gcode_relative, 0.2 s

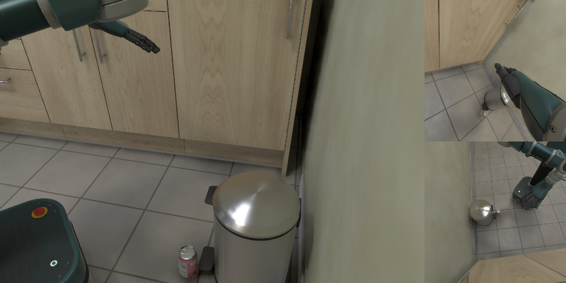R 465 74 699, -2 1 -100, 97 -25 -2, 29, tips 56 104 75, 26 141 100, 4 153 102, -17 144 97, -40 123 85. Camera 213 -815 1045, 43 69 -58, 84 -54 -1

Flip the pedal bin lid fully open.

G91 G1 X18.9 Y-36.1 Z-72.8 A-0.8 B-1.3 C-10.3 S28.1
M100 (index) -0.1 -0.5 1.0
